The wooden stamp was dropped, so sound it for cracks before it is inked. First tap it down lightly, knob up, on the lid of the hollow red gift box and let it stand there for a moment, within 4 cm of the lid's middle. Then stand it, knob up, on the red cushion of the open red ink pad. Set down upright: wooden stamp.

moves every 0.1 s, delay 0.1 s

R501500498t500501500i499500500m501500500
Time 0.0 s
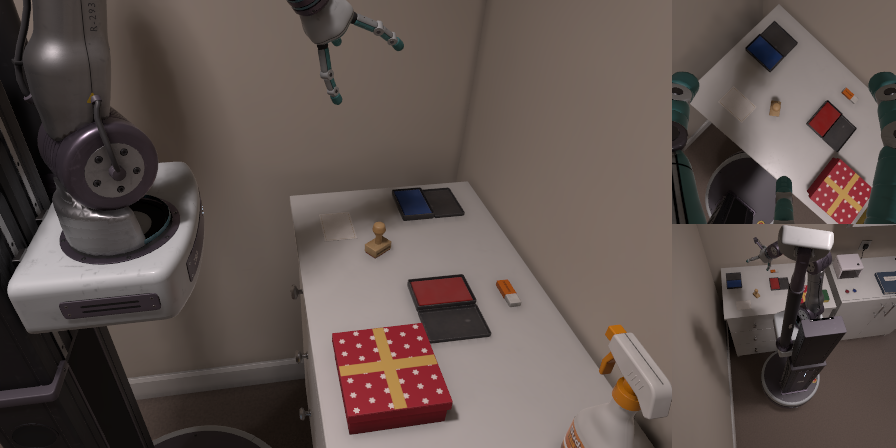C536 R514562442547578541546519413119t500431623i559534623m441534623e448494383

R500506498499498499500t500512500i490494500m510494500
R500515498498495496500
R500524498497492493500t500511499i491495499m509495499
R499532496496490491500t500507499i491495499m509495499
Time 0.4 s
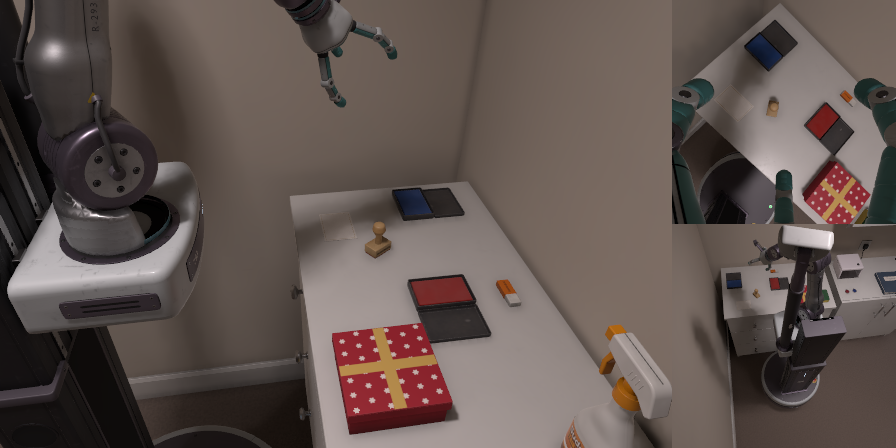C536 R513566441548577542551515415102t500442624i550529624m450529624e449495383

R499537496495488489500t500506500i490494500m510494500
R499540496495488488500t500505500i489494500m511494500
R499541496495488488500t500505500i489494500m511494500
R500541496494488488500t500506500i490494500m510494500
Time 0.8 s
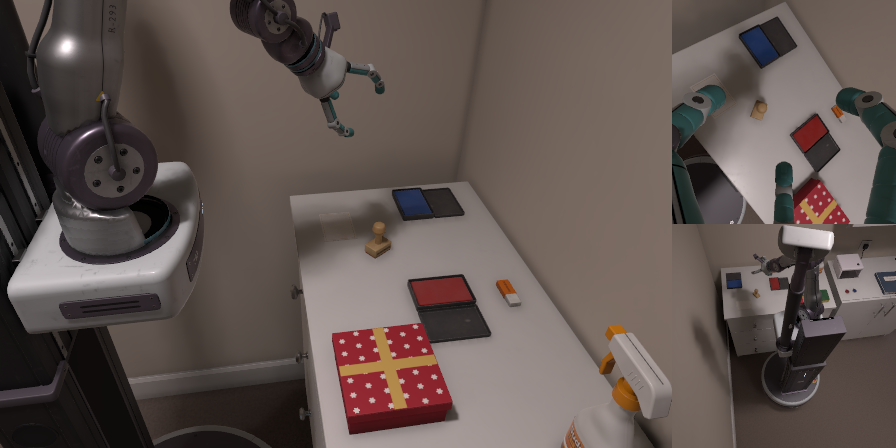C536 R513580441552573545564503423083t500449623i541523623m459523623e455496388

R502541498494488488500t500508500i496497500m504498500
R504542500494489488500t500509500i496498500m504498500
R505546500494489488500t500509500i496498500m504498500
R504549500494489488500t500500501i499499500m501499500
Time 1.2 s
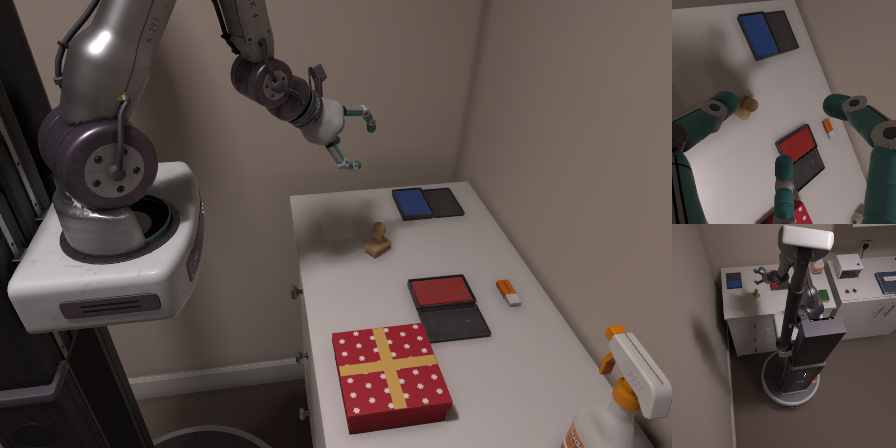C536 R514600441556567549576482437063t500459623i532519623m468519623e468504400

R502551498494490488500t500507499i488493497m512493497
R499550497495492490500t500505500i499499500m501499500
R498547496496494492500t500512498i487493497m513493497
R500542498497495494500t500502500i504502501m496502501
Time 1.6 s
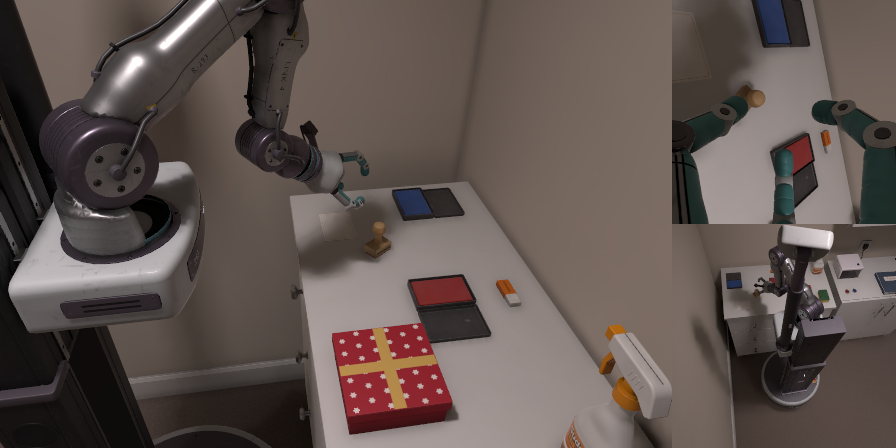C536 R514621440560562552579466450049t500466623i526515622m474515622e486526415

R502536499498497496500
R503530501
R503523501500499499500
R503517501
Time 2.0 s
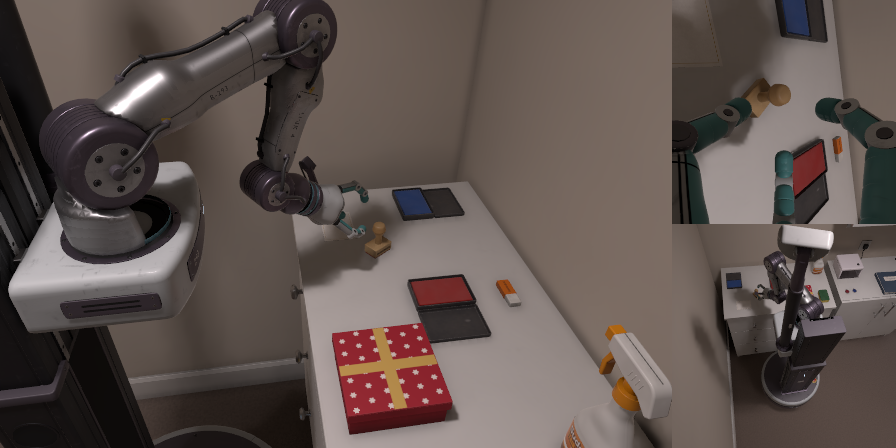C536 R515635441561560552579460454052t500467623i528516623m472516623e493545421

R502510500
R501504499500500500500
R500500498
hold
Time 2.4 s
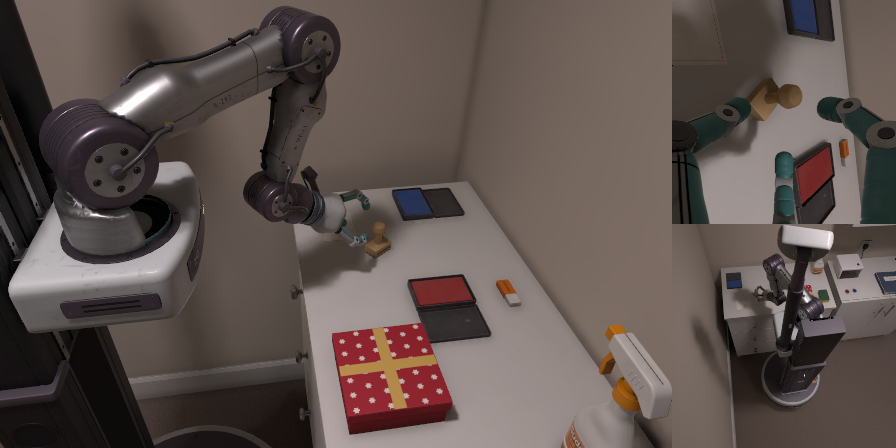C536 R516639442561559553579460454053t500467623i529517623m471517623e494550422

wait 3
R500499497
hold
hold
R501500499t500501500i499500500m501500500
R506504502t500503499i496498499m504498499
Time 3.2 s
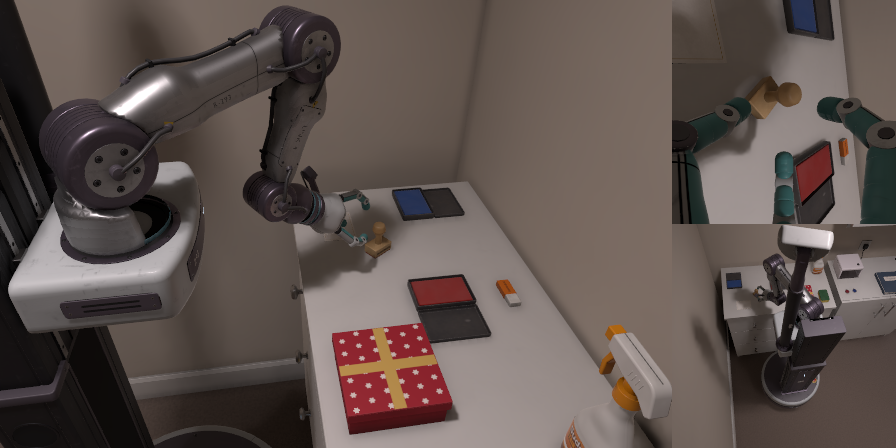C536 R516639441561559552579460454053t500467623i529517623m471517623e494550422

R513509505500501500500t500511497i486492496m514492496
R518514508t500504499i495497499m505497499
R519516509t500511498i486492496m514492496
R517514509t500495502i506504502m494504502
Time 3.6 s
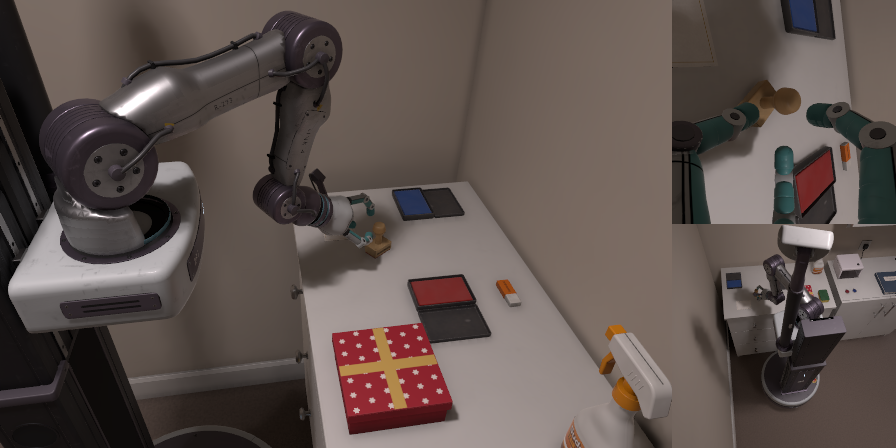C536 R519642443561559552579460453038t500473621i522513621m478513621e495553421

R514511507501500500500t500500502i502501502m498501502
R510508506t500501501i498499501m502499501
R507506503500500500500t500502501i500500501m500500501
R503502501500500500500t500507498i491495497m509495497
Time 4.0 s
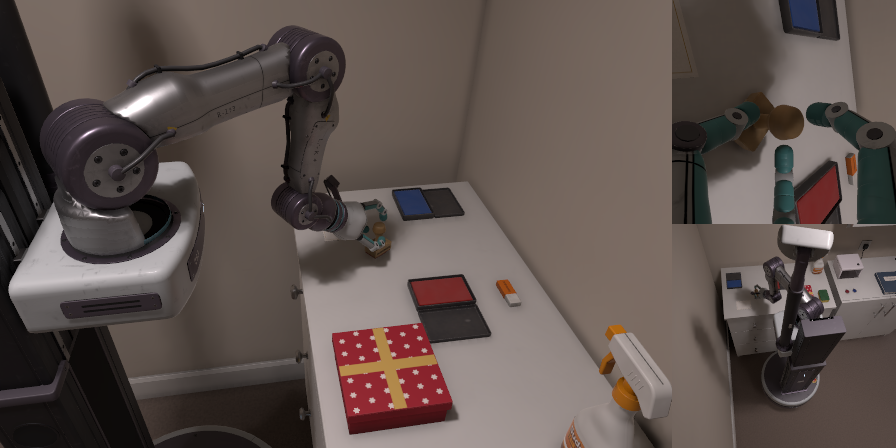C536 R526648448562559552578460452036t500475623i521512622m479512622e496557422

Rt500499501i502501501m498501501
Ri503502501
R500500498t500497501i505503502m495503502
Rt500505500i497498501m503498501
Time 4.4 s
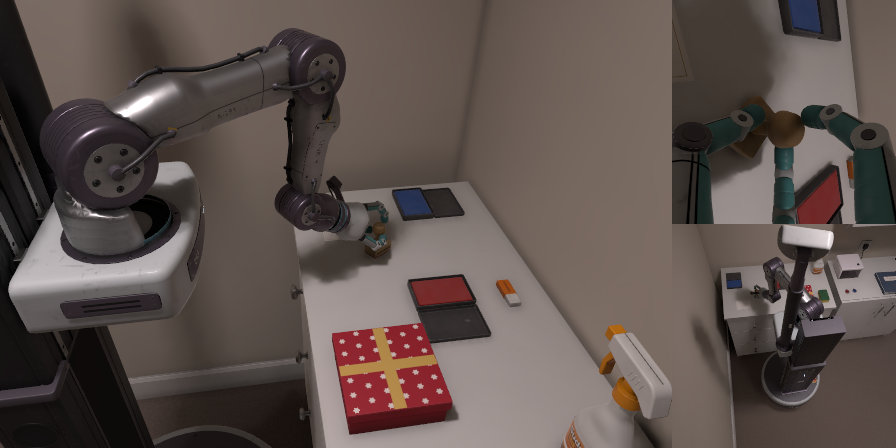C536 R527649449562559552578460453031t500477623i519511623m481511622e496558422

Ri496498500m504498500
Ri495497500m505497500
Rt500505500m505497500
Rt500505500i499500500
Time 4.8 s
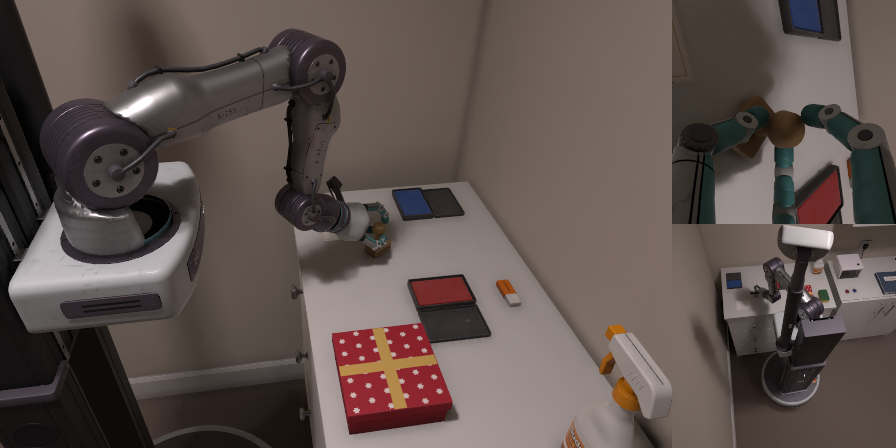C536 R527649448562559552578460452027t500481623i518511624m483510623e496558422

Rt500500499m505497500
Rt500504498i492496497m506497497
Rt500507496i487493494m510494494
R500499499t500509497i487492494
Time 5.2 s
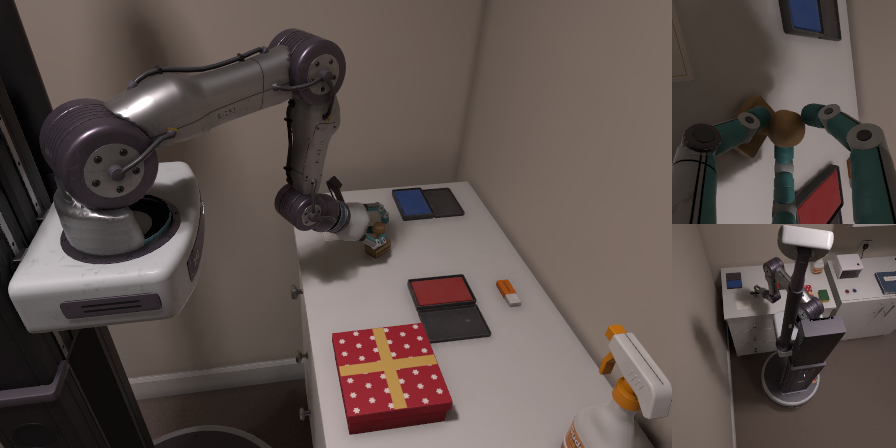C536 R527649448562559552578460452023t500482623i518510624m486508624e496558422

Ri488493495
Ri489493495
hold
hold
R500498498
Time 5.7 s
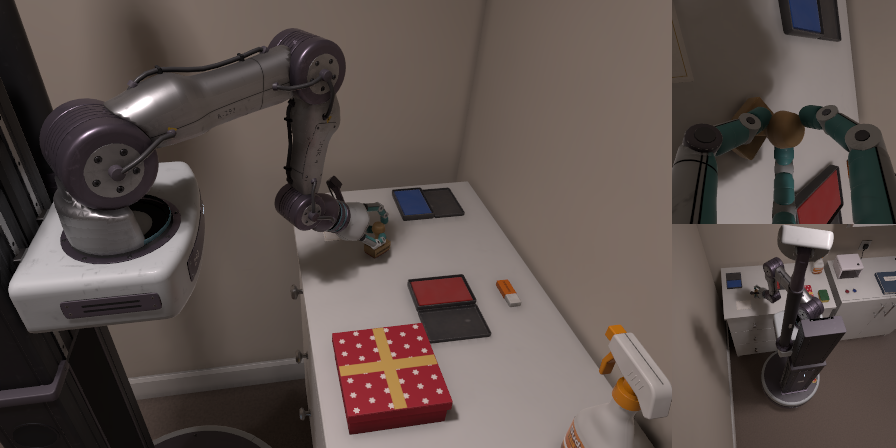C536 R527649449562559552578460452022t500483623i517510623m486508623e496558422

R500492498e500493500
R500484498e500484500
R500476499e500477500
R500471499e499472500
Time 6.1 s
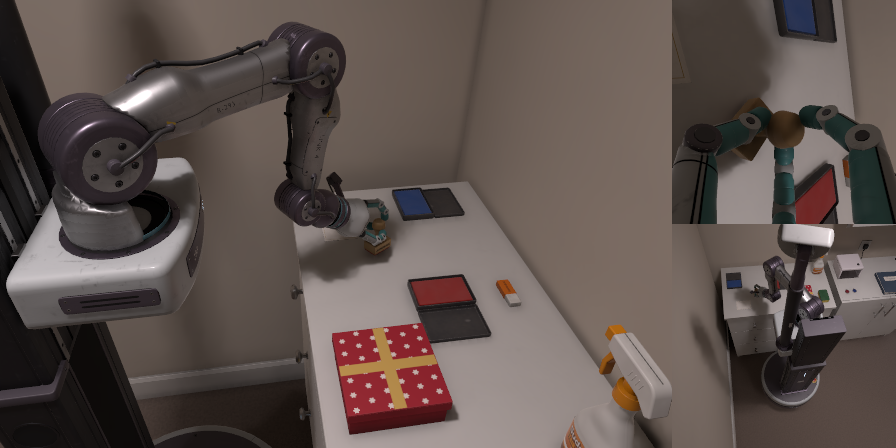C536 R527645449562559552578460452021t500483623i517510623m486508623e496554422

R500472498e500473500
R500476498e500477500
R500478498e500479500
R500479498e500479500
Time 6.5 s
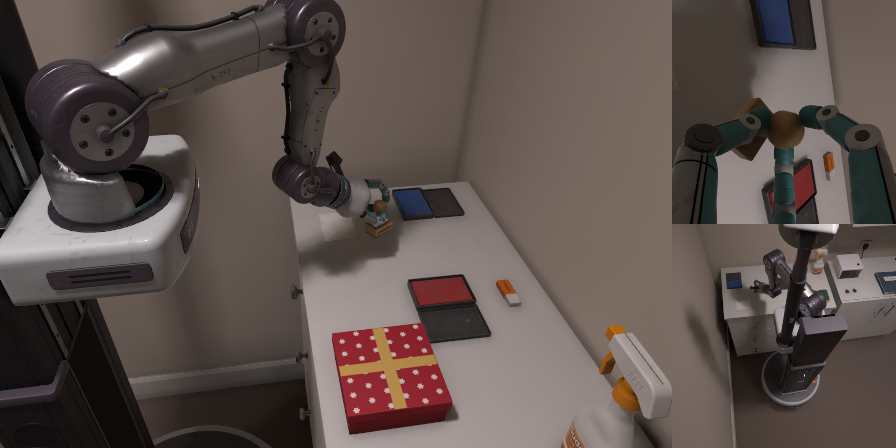C536 R527634449562559552578460452021t500483623i517510623m486508623e496543421

R500479498e500480500
R500480498e500481500
R500484499e500485501
R500491499e501492501
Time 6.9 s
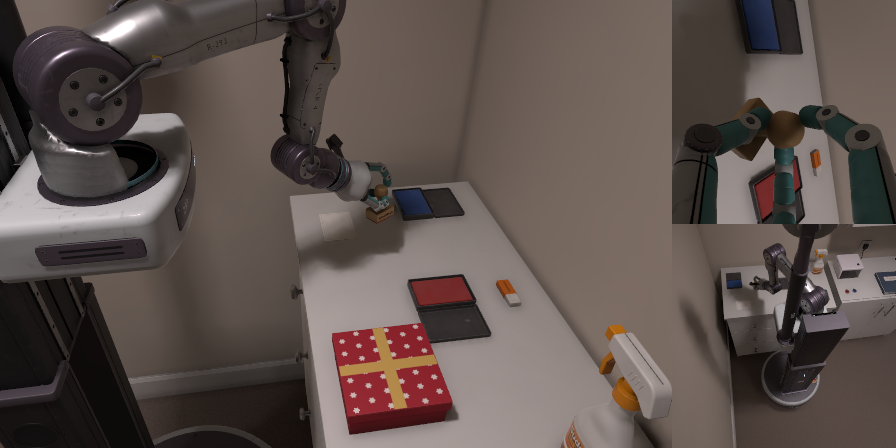C536 R527626448562559552578460452021t500483623i517510623m486508623e496535421

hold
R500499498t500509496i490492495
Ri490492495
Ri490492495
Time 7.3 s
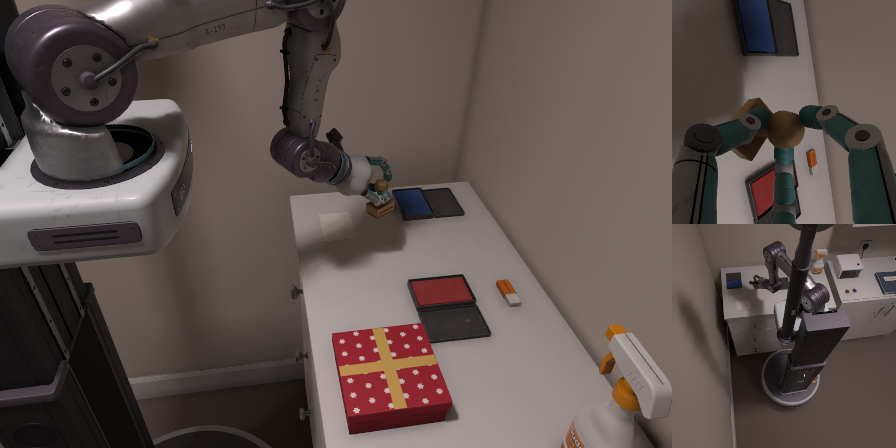C536 R527624449562559552578460453021t500483623i517510623m486508623e496533422

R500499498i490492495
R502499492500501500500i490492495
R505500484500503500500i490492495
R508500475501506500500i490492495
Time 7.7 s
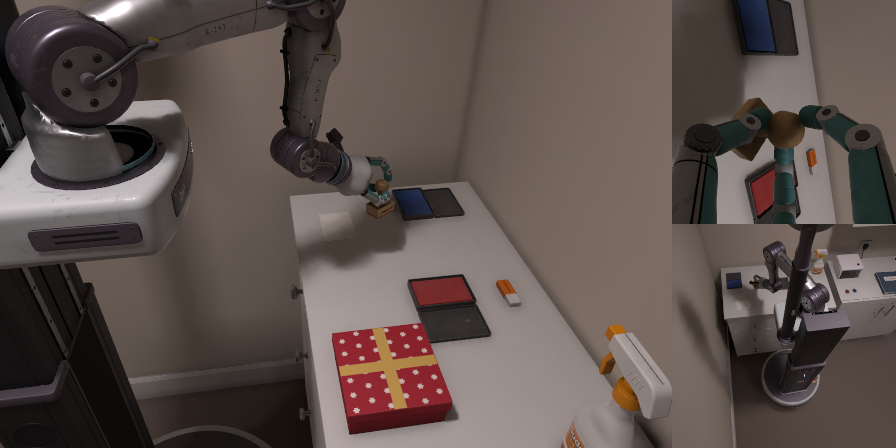C536 R527624448562559551578459452021t500483623i516509623m486508623e496533421

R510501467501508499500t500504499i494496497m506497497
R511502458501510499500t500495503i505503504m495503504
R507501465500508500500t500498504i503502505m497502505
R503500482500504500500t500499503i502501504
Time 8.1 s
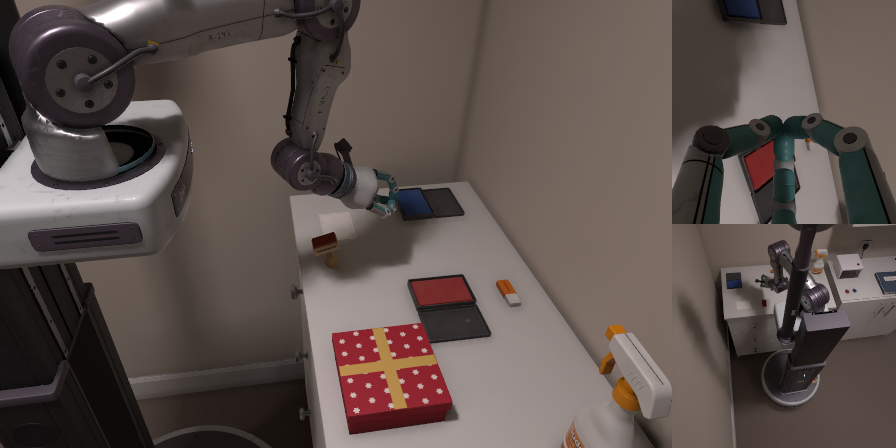C536 R531624436568558544572459443002t500491620i507504619m494503619e501535415

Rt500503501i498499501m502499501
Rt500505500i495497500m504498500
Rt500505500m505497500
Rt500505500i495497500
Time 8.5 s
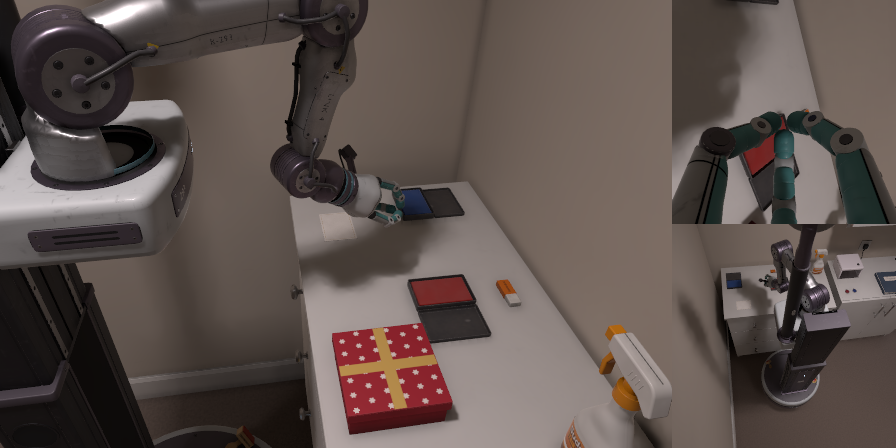C536 R532625432570558542570459441005t500491623i509505623m492505623e502535413

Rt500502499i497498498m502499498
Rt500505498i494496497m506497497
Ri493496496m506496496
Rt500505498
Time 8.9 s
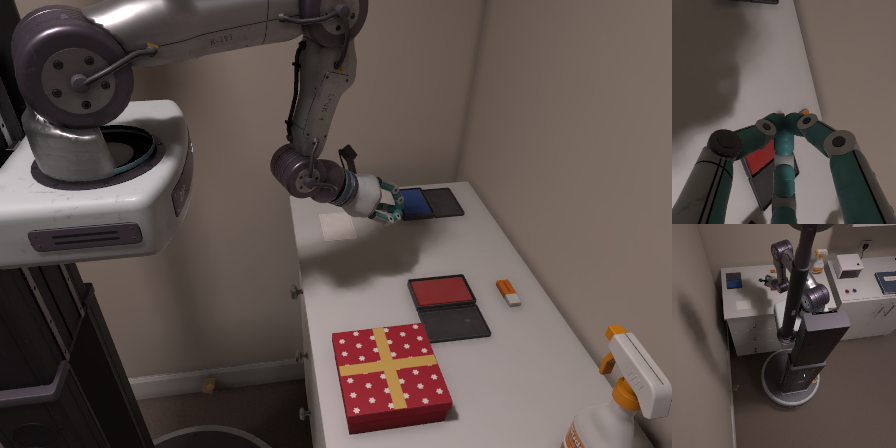C536 R532625432570558542570459441000t500494623i505503623m494503623e502535413

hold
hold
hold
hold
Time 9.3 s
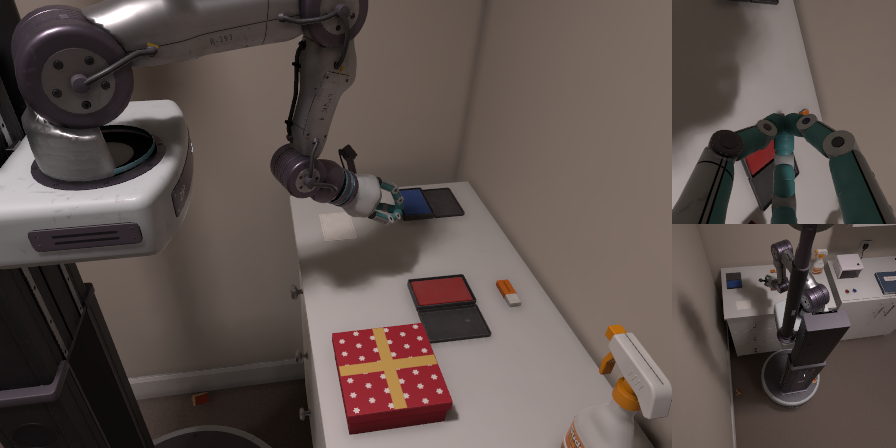C536 R532625432570558542570459441000t500494624i505503624m495503623e502535413

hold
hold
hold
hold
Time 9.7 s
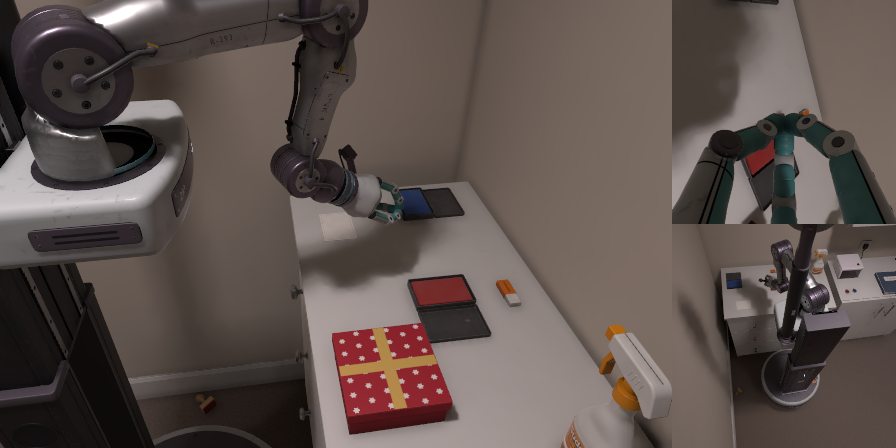C536 R532625432570558542570459441000t500494624i505503624m495503623e502535413

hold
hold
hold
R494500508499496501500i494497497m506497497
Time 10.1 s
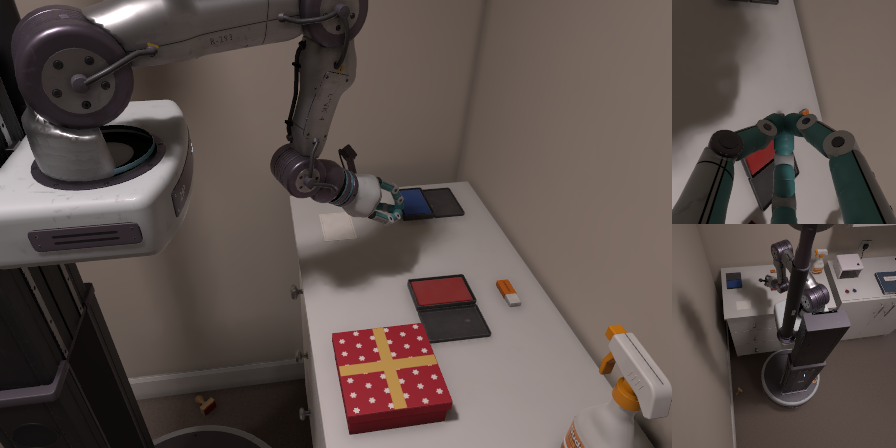C536 R532625432570558542570459441000t500494624i505503624m495503623e502535413

R487501518497492502500t500500499i499499499m501499499
R481501527495488502500t500487500i510506500m490506500
R476502533494486502500t500481500i519511500m482511500
R470502537493484503500t500480500i519511500m481511500
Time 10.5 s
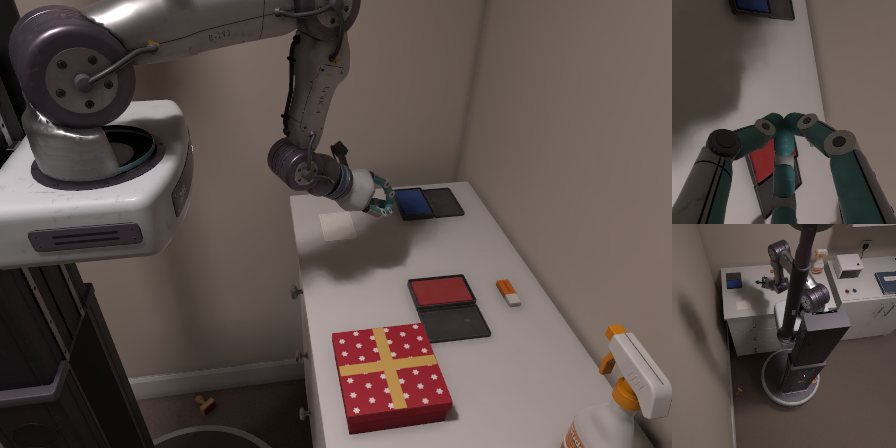C536 R528625438564562546576458450002t500491623i507504623m493504623e499534417

R466502538493483503500t500486500
R464502538492482502500
R462502536492482502500
R460502534492482502500
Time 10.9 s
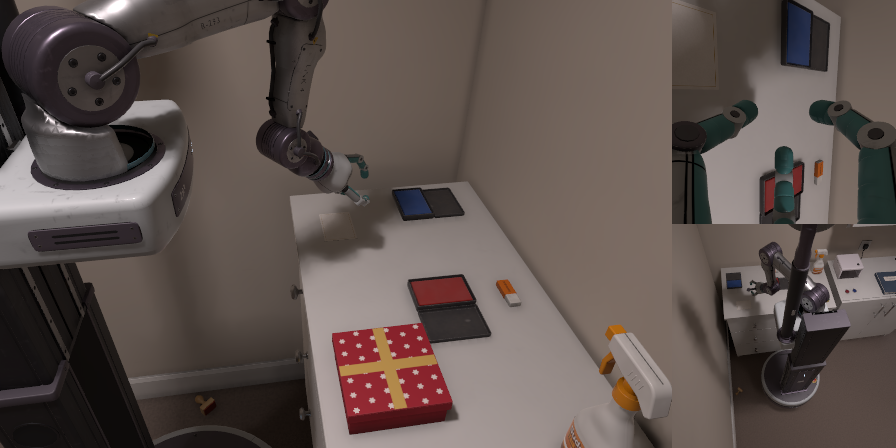C536 R516626452552568552585457470042t500472624i524514623m476514623e490530427

R459502532493482501500
R457503530493482501500
R456503528492482501500
R455502525492482501500
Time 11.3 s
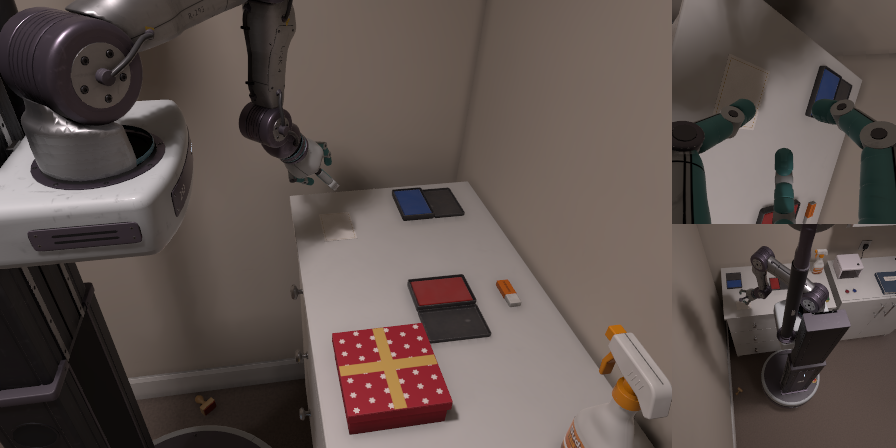C536 R497628467535575556590456502046t500470624i526515623m474515623e478528436

R453502523493482500500
R452503521493482500500
R452503519492481500500
R451502516492482500500
